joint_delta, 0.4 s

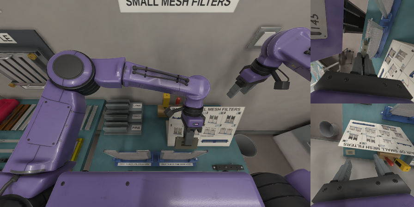R joints 151 74 45 109 -29 -123 55, 436 -376 1091, 0 0 -100, -31 95 0, 66. L joints 115 -4 76 93 -4 -92 19, 241 -130 1024, -54 1 -84, 84 0 -54, 10. Torso joints 745. Base. Head 0 55. Camera 122 0 1451, 57 0 -82, 0 -100 0

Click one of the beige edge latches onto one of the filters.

R501501500501500500501500 L483503484518473538484490 B500500500 E500500
